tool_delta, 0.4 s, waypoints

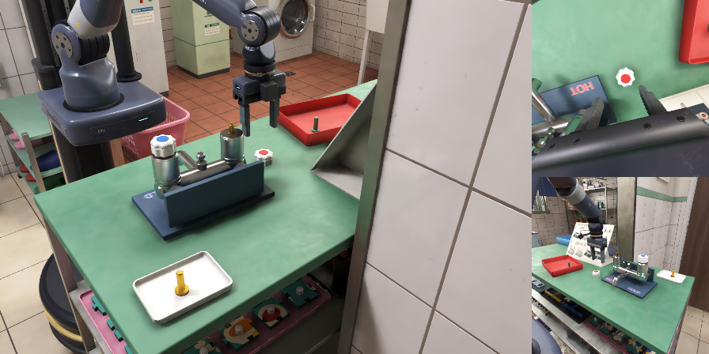R -11 446 922, 1 100 0, 81 -1 58, 66. Base. Camera 552, 0 54 84, 100 -1 0

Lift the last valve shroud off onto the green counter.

R457408414500500500500 B500500500
